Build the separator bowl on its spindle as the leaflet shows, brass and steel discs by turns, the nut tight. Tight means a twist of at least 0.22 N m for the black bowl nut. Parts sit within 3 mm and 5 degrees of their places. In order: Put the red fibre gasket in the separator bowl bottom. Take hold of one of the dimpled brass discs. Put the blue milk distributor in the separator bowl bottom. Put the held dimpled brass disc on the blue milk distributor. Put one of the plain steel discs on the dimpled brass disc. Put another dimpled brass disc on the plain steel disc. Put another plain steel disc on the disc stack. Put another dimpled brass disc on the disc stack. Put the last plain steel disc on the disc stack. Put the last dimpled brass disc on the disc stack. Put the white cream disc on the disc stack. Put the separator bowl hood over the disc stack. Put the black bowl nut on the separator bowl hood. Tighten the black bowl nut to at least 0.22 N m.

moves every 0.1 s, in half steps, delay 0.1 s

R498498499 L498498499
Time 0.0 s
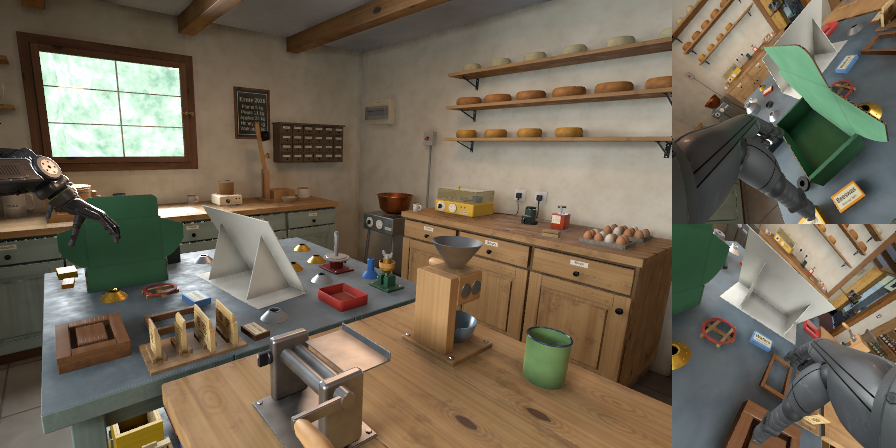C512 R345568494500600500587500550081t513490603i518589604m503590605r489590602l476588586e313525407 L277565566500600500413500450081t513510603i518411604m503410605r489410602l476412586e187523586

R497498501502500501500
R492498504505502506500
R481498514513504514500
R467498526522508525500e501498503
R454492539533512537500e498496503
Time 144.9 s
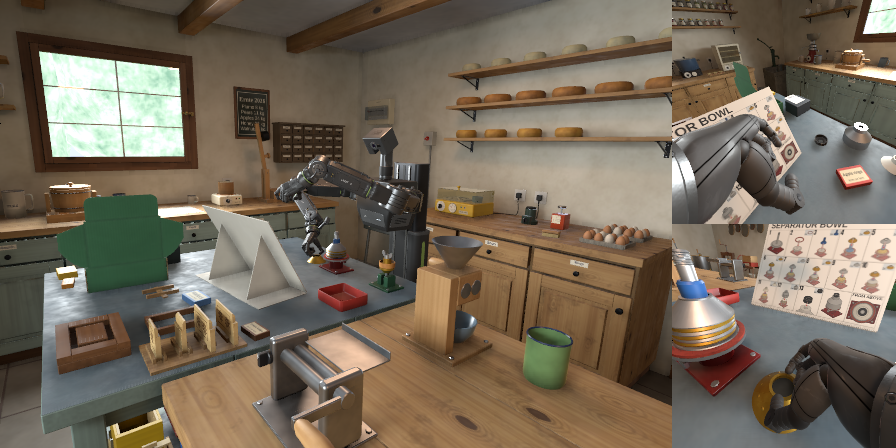C512 R483621647545581462435500424019t514517590i514560591m505537557r492534551l483532546e455557747 L457556613484581557596500527025t513487590i514434591m505463562r492466555l482467550e556551596

Rr500500498l500501498
R502498501m500500498r500500498
R503488502
R504476501m500501498r500501498l500501499e503474495
R503462499t499504498
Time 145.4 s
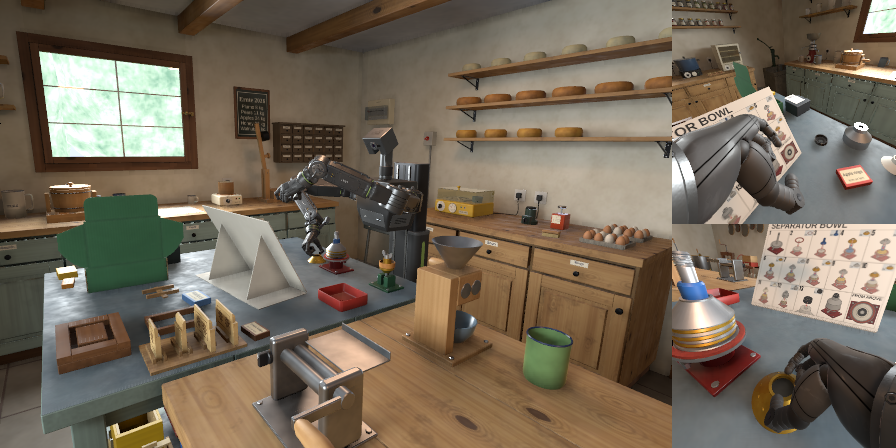C512 R483620647545581462435500424019t514517591i514560592m505537554r492534549l482534544e455557747 L457556613484581557596500527025t513487590i514434591m505463562r492466555l482467550e556551596

R503450499t499502499i500497499m500501500
R506428495m500499502r499501501l500500501
R514406487m500499503
R519390479r500500502l500500502e531396483
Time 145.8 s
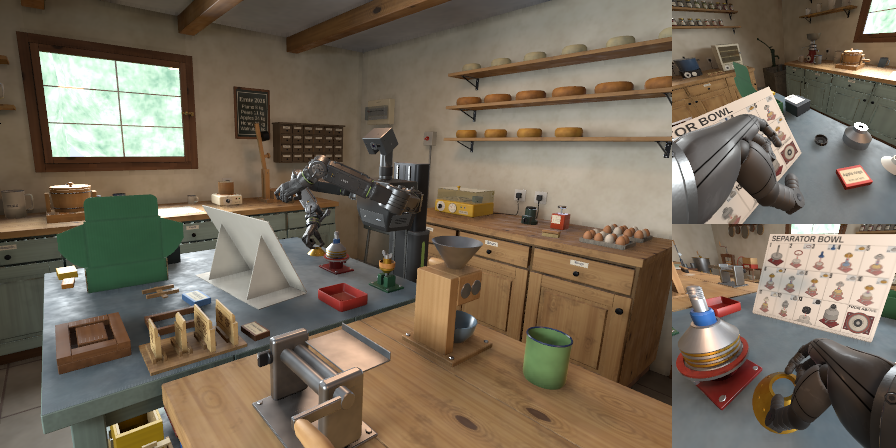C512 R484610646545581462435500424019t513517591i514560592m505537554r492535548l482534544e456549747 L457556613484581557596500527025t513487590i514434591m505463562r492466555l482467550e556551596

R524380475
R525378474
R527378472t500502499i501496498
R531382466t500503499i501495498e556410478
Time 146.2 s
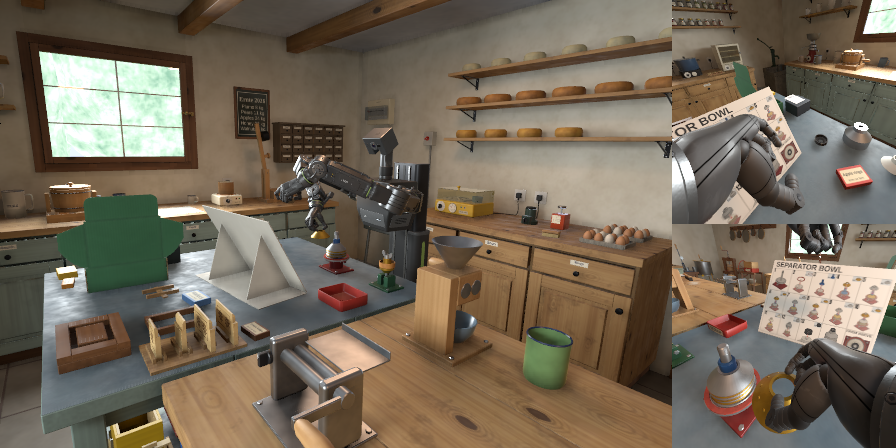C512 R487592642545581462435500424019t513517591i514560592m505537556r492535550l482534545e462531744 L457556613484581557596500527025t513487590i514434591m505463562r492466555l482467550e556551596

R539392457m500500499r500500499l500500499e553428469
R552424441t501504499i501494498r500501498e549454446
R563466429m500500498l500500498e542480425
R565516426l500501498
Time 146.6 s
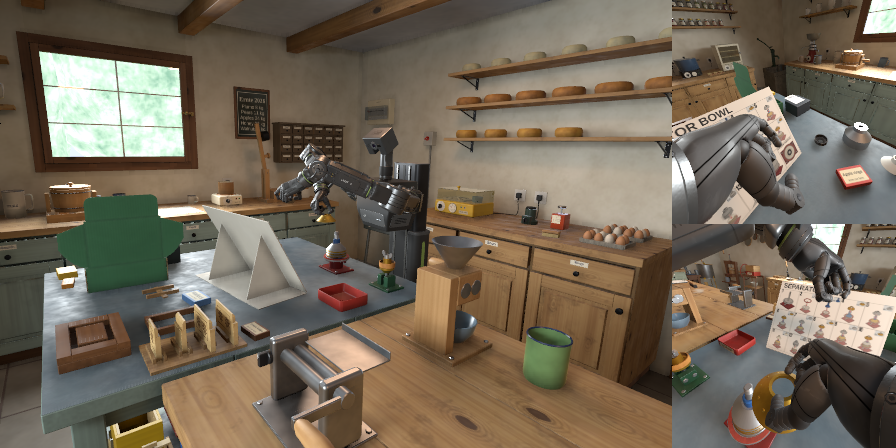C512 R494574634545581462435500424019t513517591i514560592m505537555r492535549l482534545e471517739 L457556613484581557596500526025t513487590i514434591m505463562r492466555l482467550e556551596

R559546432t500504498m500501498r500501499
R539544457
R520526482
hold
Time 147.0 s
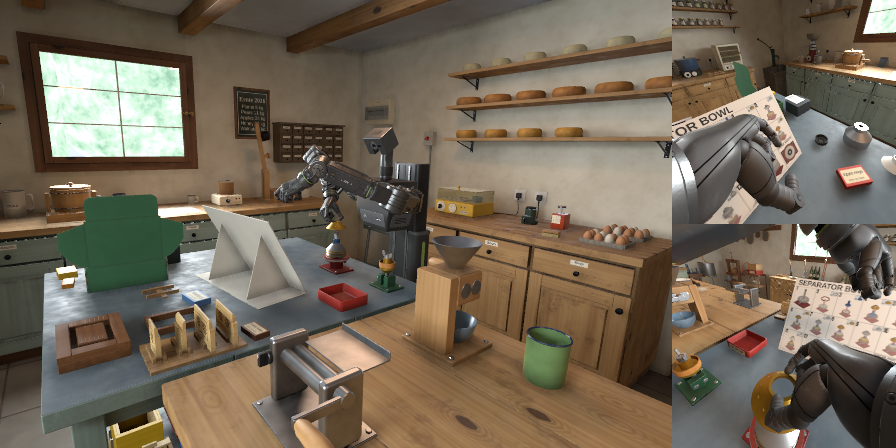C512 R504578622545581463435501424019t514517591i514560592m505538553r492536548l481535543e477519725 L457556612484580557596500527025t513487590i514434591m505463562r492466555l482467550e556551596

Rt499503499i500496498
Rt499501499i500497499m500499502r500499501l501499501
R502504501m500499503r500499502l501499502
R501522503
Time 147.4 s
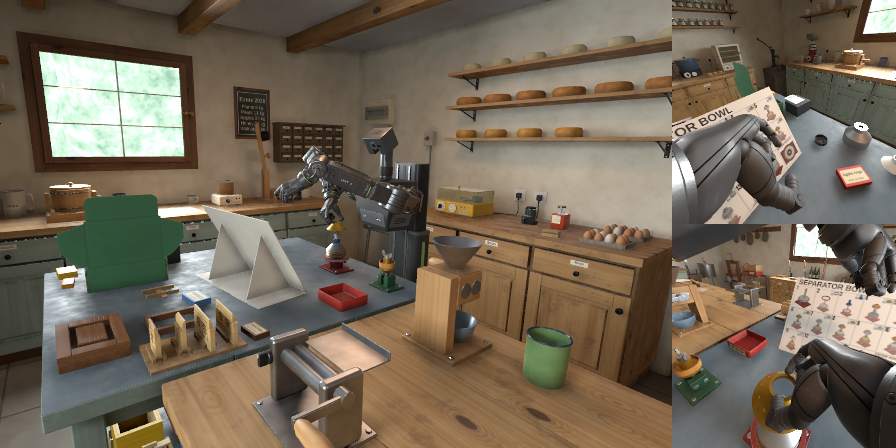C512 R504579622545581462435500424019t513517591i514560592m505538553r492536548l482535543e476519724 L457556613484581557596500526025t513487590i514434591m505463562r492466555l482467550e556551596

R501544503m500500502r500499502l500499502e490524486
R499564504e484540481
R502570504e479550481
R502562504e480550484
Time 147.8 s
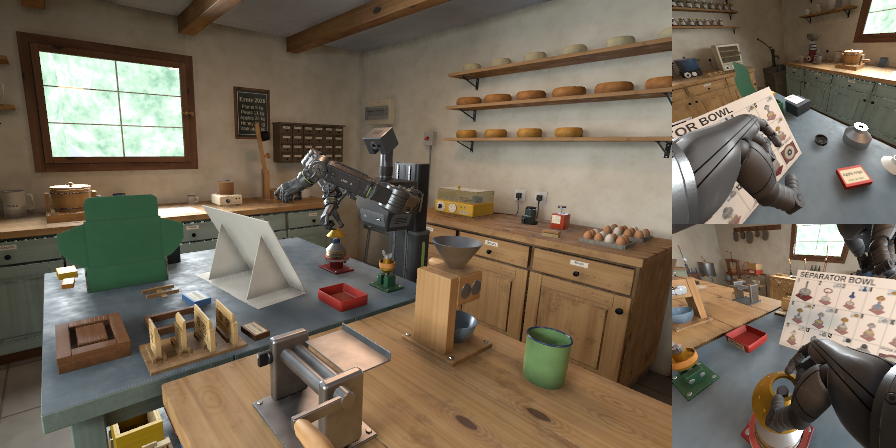C512 R504588622545581462435500424019t513517591i514560592m505537556r492535550l482534546e475523722 L457556613484581557596500527025t513487590i514434591m505463562r492466555l482467550e556551596

R501550503e485542487
R499540504
R501532503
R502520504
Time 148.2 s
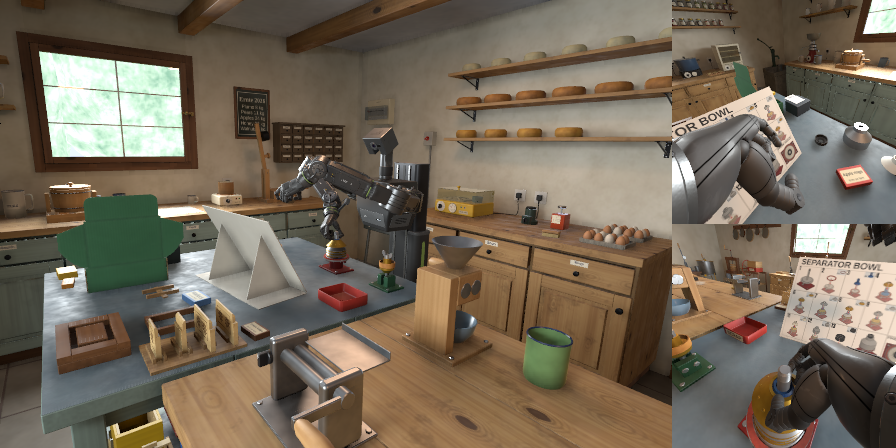C512 R504597622545581462435500424019t513517591i514560592m505537557r492535550l482533546e472531720 L457556613484581557596500527025t513487590i514434591m505463562r492466555l482467550e556551596

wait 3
Rt500501500i500498500
Rt500500501i500499500
Rt500499500i500501500
Rt500498500i500502500
Rt500497500i500503500
Rt499495500i499506500m500500501r500500501l500500501
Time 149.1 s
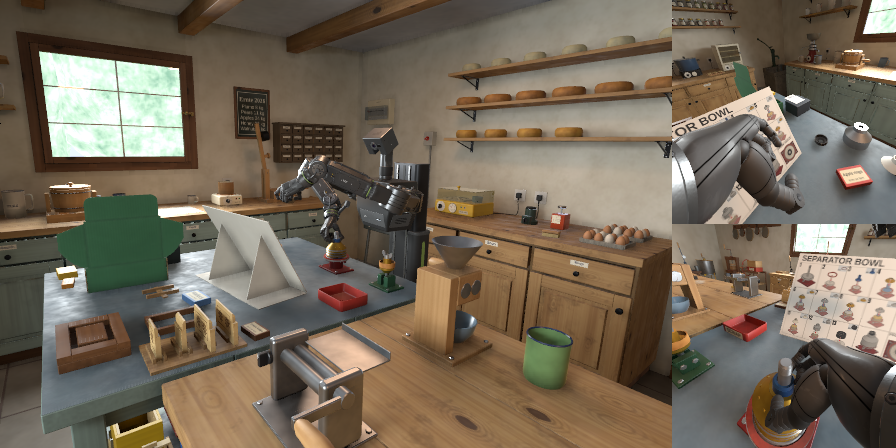C512 R504599622545581462435500424020t513517591i514560592m505537557r492535550l482533546e471533719 L457556613484581557596500527025t513487590i514434591m505463562r492466555l482467550e556551596

Rt498495500i499507500m500500503r500500502
Rm500500504l500500501
Rt500498500m500500504r500500502l500500501
Rl500500501
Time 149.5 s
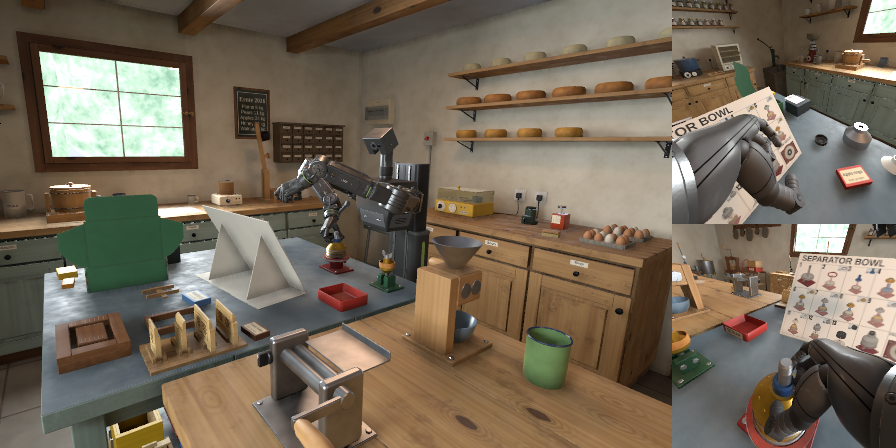C512 R504599622545581462435500424028t512511591i513567592m505537558r492535552l482533547e471533719 L457556613484581557596500527025t513487590i514434591m505463562r492466555l482467550e556551596

R501480503m500500502r500500502l500500501
R499444502m500500502r500499502l501499503
R498412503501500503500e532424520
R496396509502500504500e541412526
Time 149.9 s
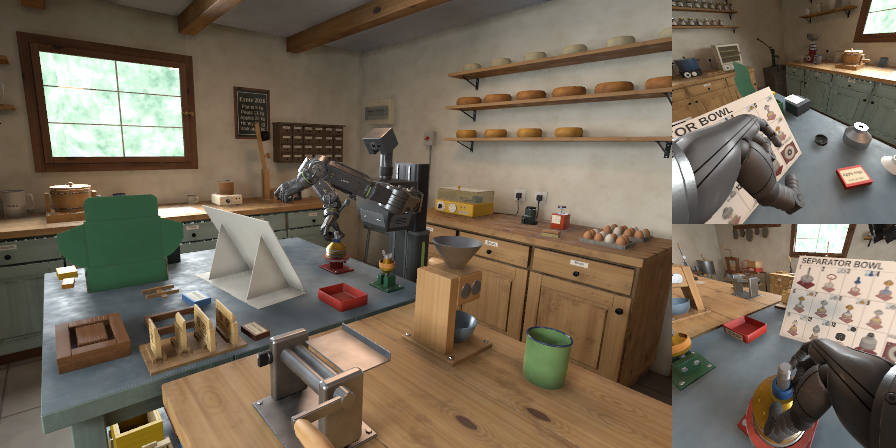C512 R504595622545581462435500424030t512510591i513569592m505537562r492534554l482533548e472531720 L457556613484581557596500527025t513487590i514434591m505463562r492466555l482467550e556551596

R482414526505502506500e532422539
R459450552509504508500e496460555
R437490573512504511500e470492569
R425514587512504511500e461506575
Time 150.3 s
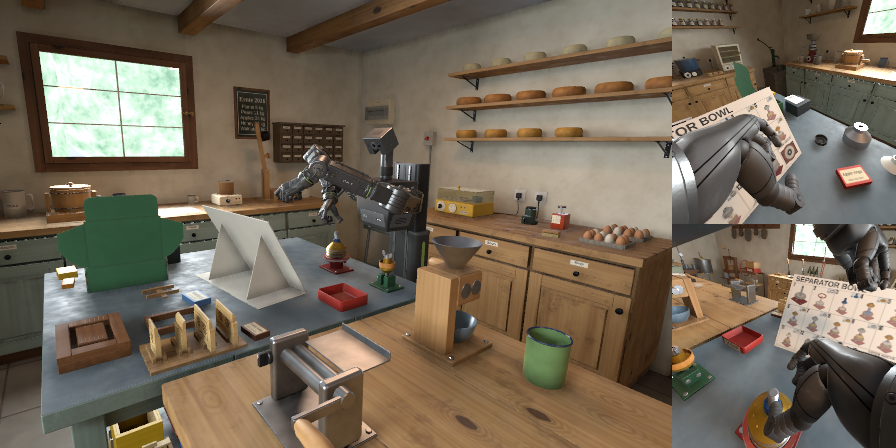C512 R501581625541583464434500425030t512510591i513569592m505537563r492534555l482532550e476517727 L457556613484580557596500527025t513487590i514434591m505463562r492466555l482467550e556551596

R422526592514504512500e466504574
R425528591513504514500e474500572
R425530591514504515500e478500570
R425530591515504513500e483502571
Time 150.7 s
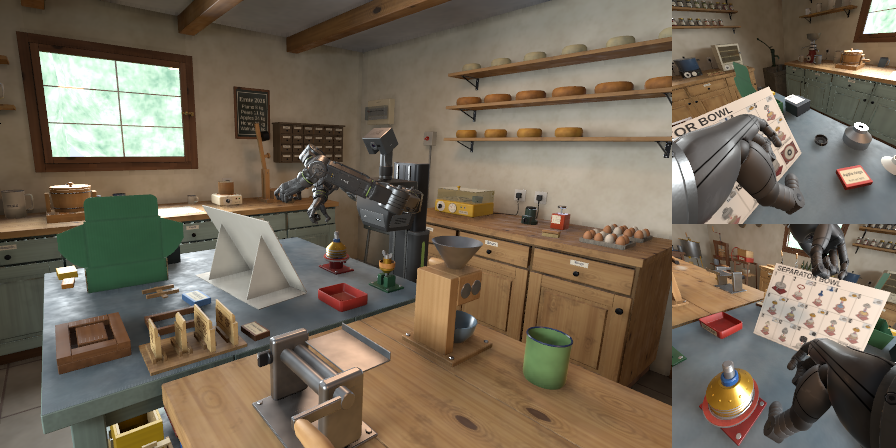C512 R487584641534588469432500427030t512510591i513569592m505537563r492534555l482532550e471517740 L457556613484581557596500527025t513487590i514434591m505463562r492466555l482467550e556551596

R422530592515504513500e484506569
R422532592514506512500e478520575
R423530590513506514500e473536578
R423532590514504515500e468552582
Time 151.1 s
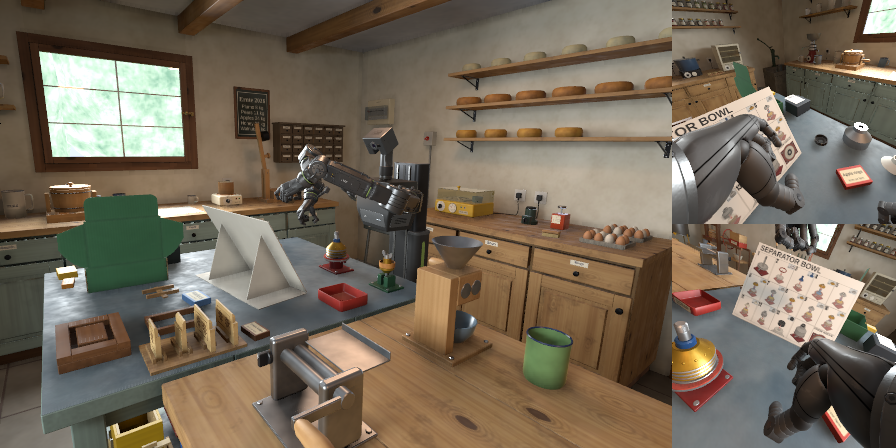C512 R473589657527593475430501429030t512510591i513569592m505537563r492534555l482532550e467518753 L457556613484581557596500527025t513487590i514434591m505463562r492466555l482467550e556551596

R423532590515504513500e471560584
R422532592515504513500e478560582
R423530590514506512500e484558579
R423530590514506515500e491554576
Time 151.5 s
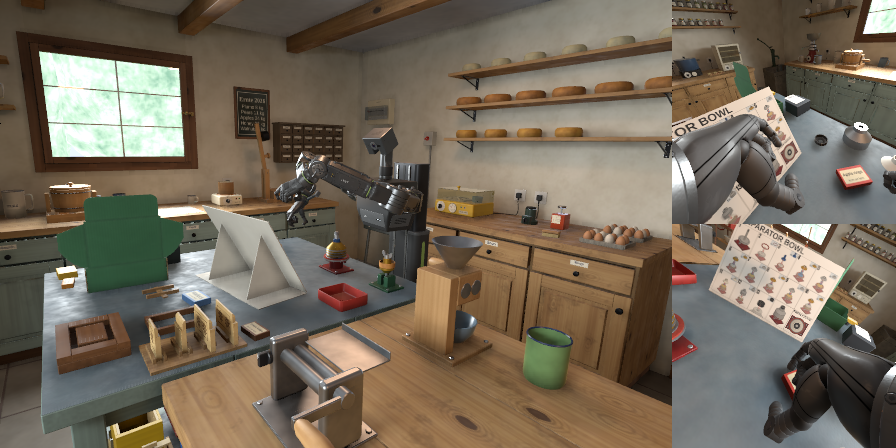C512 R461594670520596481428501430030t512510591i513569592m505537563r492534555l482532550e463528769 L457556613484581557596500527025t513487590i514434591m505463562r492466555l482467550e556551596

R424530589514506515500e496558573
R423530590514504515500e502554567
R422530589513504514500e507548563
R424530589514506512500e508552562
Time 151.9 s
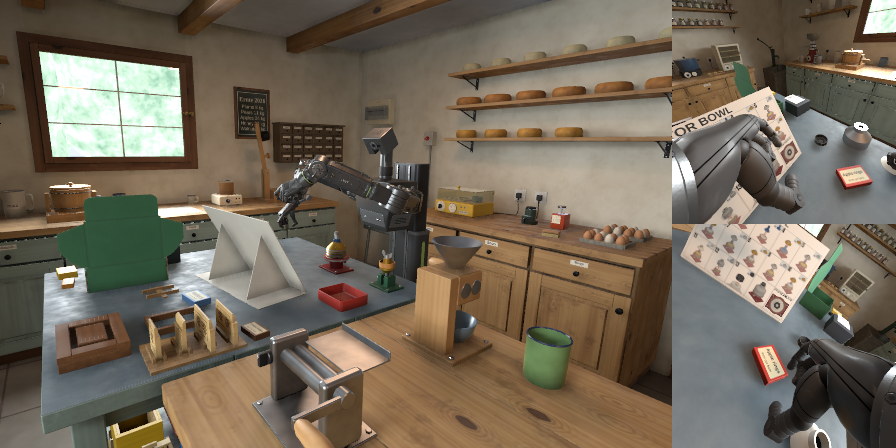C512 R445600688510599489426501433030t512510591i513569592m505537563r492534555l482532550e462538783 L457556613484581557596500527025t513487590i514434591m505463562r492466555l482467550e556551596

R424530589515506513500
R424530589514506515500
R437524573511504512500
R465514544
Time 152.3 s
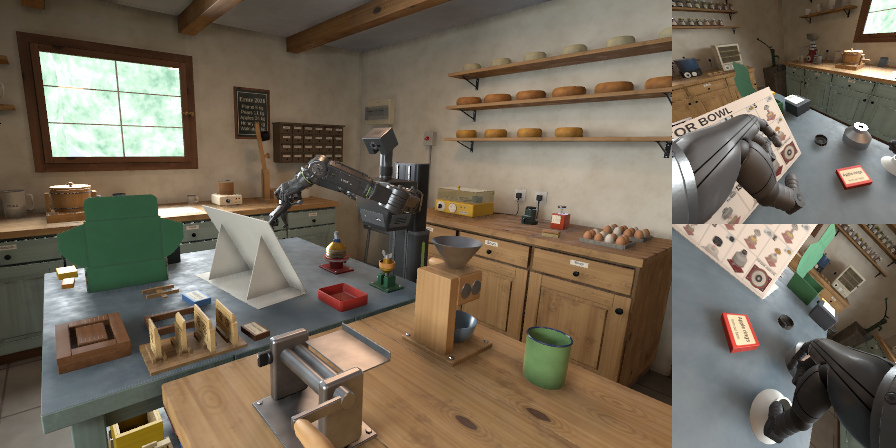C512 R431605704503600497424500435030t512510591i513569592m505537563r492534555l482532550e464546794 L457556613484581557596500527025t513487590i514434591m505463562r492466555l482467550e556551596

R488504518
hold
hold
hold
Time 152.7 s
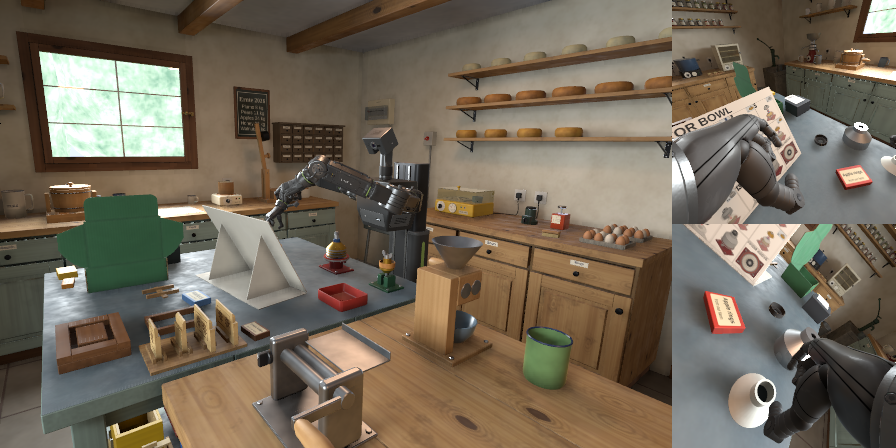C512 R427607710500600500423500436030t512510591i513569592m505537563r492534555l482532550e466548797 L457556613484581557596500527025t513487590i514434591m505463562r492466555l482467550e556551596

hold
hold
R504498498
hold
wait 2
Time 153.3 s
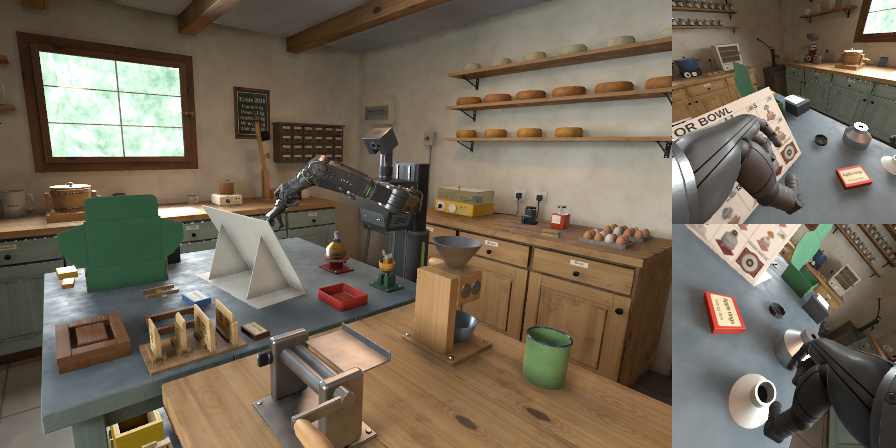C512 R427607710500600500423500436030t512510591i513569592m505537563r492534555l482532550e466548797 L457556613484581557596500527025t513487590i514434591m505463562r492466555l482467550e556551596

hold
Ri500501501
Rt501497506i501505508m499501510
Rt503490511i502513512m499511528
Rt500483512i504517510m499537540
Rt500484507i506513505m501548532
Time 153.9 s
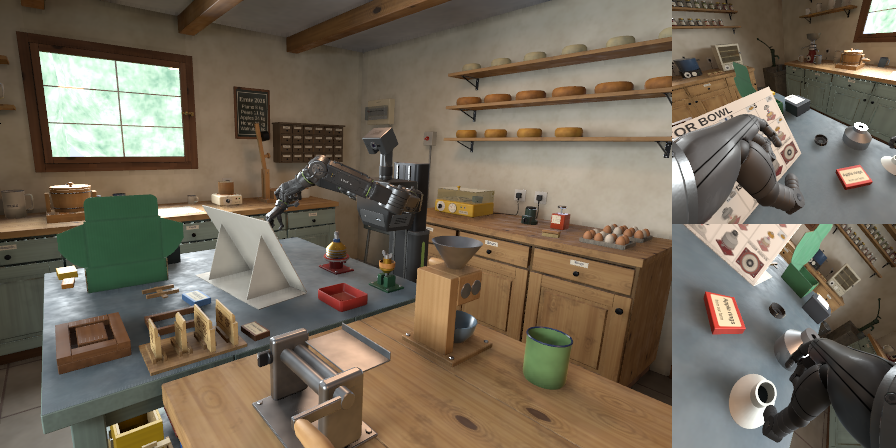C512 R427607710500600500423500436038t514506597i513575600m504538574r492534555l482532550e466548796 L457556613484581557596500527025t513487590i514434591m505463562r492466555l482467550e556551596

Rt500490501i503506501m501541514
Rt499495499i503502500m501522501
Rm500509499
hold
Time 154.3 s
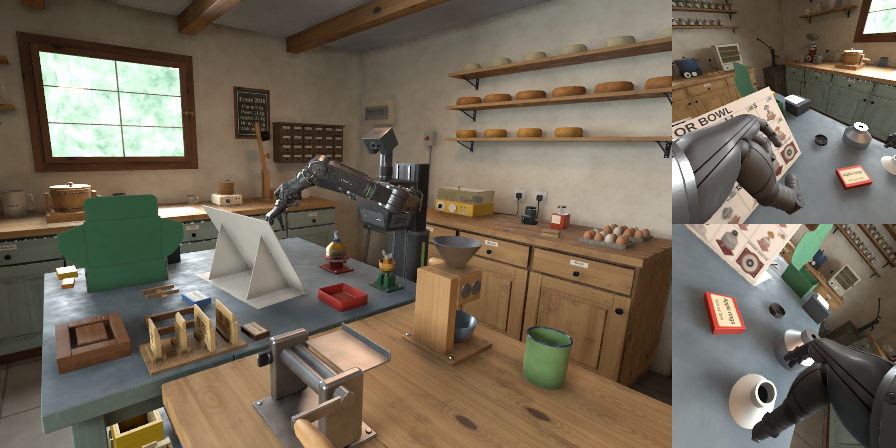C512 R427607710500600500423500436081t513490603i519589604m505587605r492534555l482532550e466548796 L457556613484581557596500527025t513487590i514434591m505463562r492466555l482467550e556551596

Rm500501500
R502506501t500506501i500495501m500493500
R502520501t500511501i500489501m500488500
R503532499t500512501i500488501m500488500e493520495
R503536499t500513500i500488500m500488500e491522489
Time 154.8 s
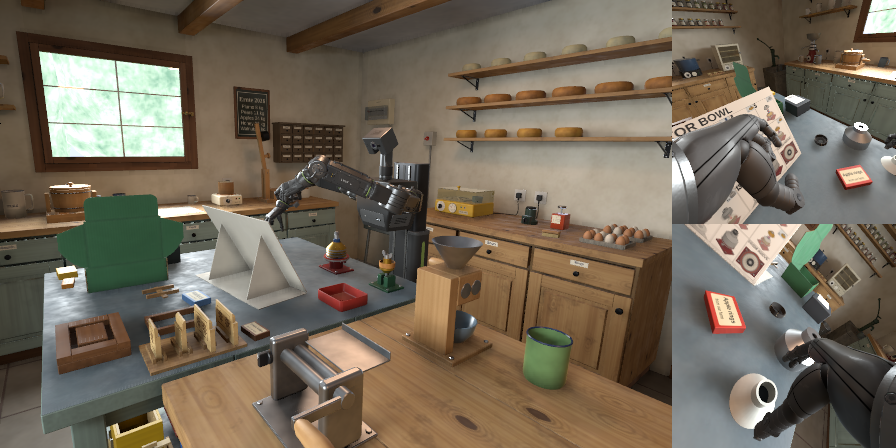C512 R427608710500600500423500436076t513495604i519584605m505583605r492534555l482532550e465548796 L457556613484581557596500527025t513487590i514434591m505463562r492466555l482467550e556551596

R502532501t500509500i500493500m500493500e492518490
R502524501t500507500i500498500m500497500l500500499e494510491
R502518501500500500500t500503500i501499500m500498500l500501500e496508495
R503516499m500499500
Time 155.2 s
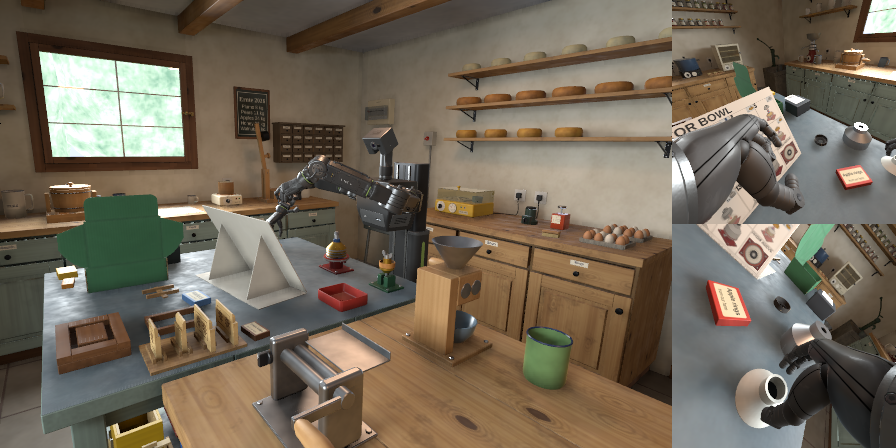C512 R427614710500600500423500436053t513507604i519573606m505573605r492534555l482532550e465551796 L457556613484581557596500527025t513487590i514434591m505463562r492466555l482467550e556551596

R502514501t500510500i500495500m500495500r500500499l500500499
Rt500502500i500499500m500498500r500500501l500499500
Rt500503500i500499500m500498500
Rt500497500i500499500l500500501
